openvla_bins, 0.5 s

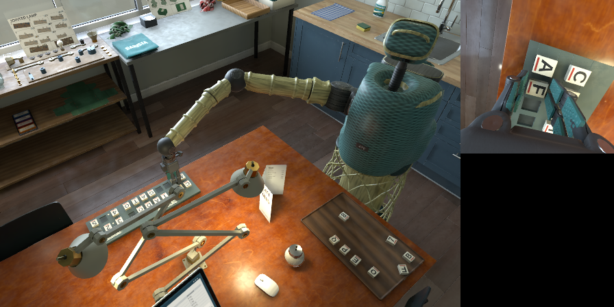R -293 130 1668, 3 71 71, 59 56 -59, 43. Base. Camera 1301, -3 -71 -71

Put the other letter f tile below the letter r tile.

145 104 97 129 133 132 99 128 128 128
